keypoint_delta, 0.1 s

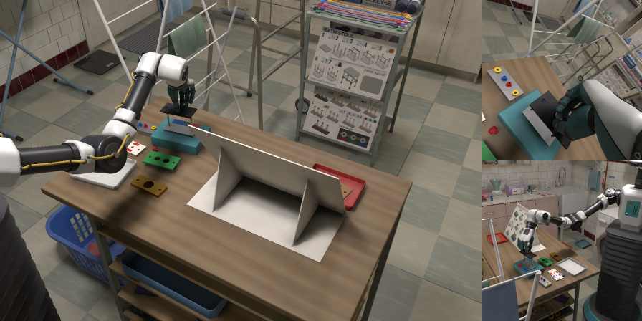R -207 849 1261, -1 100 1, 0 -1 100, 11, tips 14 34 124, 21 61 125, 4 59 125, -12 55 122, -27 57 109. Base. Camera 993, 0 65 76, 100 1 0

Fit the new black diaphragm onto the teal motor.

R501504498498500514498500492t501504499i501496500m500498499r500500500l500500500
